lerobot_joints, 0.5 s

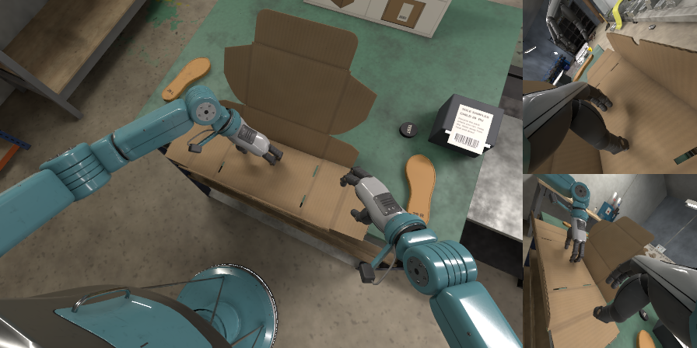R joints 73 65 -88 105 89 -22 -7, 505 -219 116, 14 28 -95, 73 62 29, 50, tips 15 14 124, 21 79 125, 4 79 125. L joints 55 13 -52 63 71 -65 -57, 541 32 17, 9 0 -100, -8 100 -1, 69, tips 14 -5 125, 21 -88 125, 4 -89 125. Torso joints 361. Base. Camera 309 -160 707, 26 22 -94, 45 -89 -8
{"right_j1.pos": 73.4, "right_j2.pos": 65.5, "right_j3.pos": -88.1, "right_j4.pos": 105.0, "right_j5.pos": 89.0, "right_j6.pos": -22.0, "right_j7.pos": -6.6, "right_grip.pos": 52, "right_thumb_x.pos": 14.6, "right_thumb_y.pos": 14.0, "right_thumb_z.pos": 124.2, "right_index_x.pos": 21.1, "right_index_y.pos": 79.3, "right_index_z.pos": 125.2, "right_middle_x.pos": 4.1, "right_middle_y.pos": 79.2, "right_middle_z.pos": 125.4, "left_j1.pos": 55.1, "left_j2.pos": 12.7, "left_j3.pos": -52.0, "left_j4.pos": 62.7, "left_j5.pos": 71.3, "left_j6.pos": -64.9, "left_j7.pos": -57.2, "left_grip.pos": 72, "left_thumb_x.pos": 13.6, "left_thumb_y.pos": -4.6, "left_thumb_z.pos": 124.6, "left_index_x.pos": 20.7, "left_index_y.pos": -87.7, "left_index_z.pos": 125.5, "left_middle_x.pos": 4.0, "left_middle_y.pos": -89.0, "left_middle_z.pos": 125.3, "t1.pos": 361.3, "forward.pos": 0.0, "left.pos": 0.0, "turn_left.pos": 0.0}

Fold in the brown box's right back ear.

{"right_j1.pos": 72.9, "right_j2.pos": 57.1, "right_j3.pos": -87.3, "right_j4.pos": 85.3, "right_j5.pos": 101.7, "right_j6.pos": -25.6, "right_j7.pos": -3.4, "right_grip.pos": 53, "right_thumb_x.pos": 14.7, "right_thumb_y.pos": 13.9, "right_thumb_z.pos": 124.2, "right_index_x.pos": 21.1, "right_index_y.pos": 79.6, "right_index_z.pos": 125.2, "right_middle_x.pos": 4.1, "right_middle_y.pos": 79.3, "right_middle_z.pos": 125.3, "left_j1.pos": 54.3, "left_j2.pos": 12.7, "left_j3.pos": -51.6, "left_j4.pos": 61.7, "left_j5.pos": 72.0, "left_j6.pos": -64.3, "left_j7.pos": -58.8, "left_grip.pos": 72, "left_thumb_x.pos": 15.0, "left_thumb_y.pos": -5.1, "left_thumb_z.pos": 124.9, "left_index_x.pos": 21.4, "left_index_y.pos": -88.1, "left_index_z.pos": 125.5, "left_middle_x.pos": 4.0, "left_middle_y.pos": -88.8, "left_middle_z.pos": 125.3, "t1.pos": 359.5, "forward.pos": 0.0, "left.pos": 0.1, "turn_left.pos": 0.0}
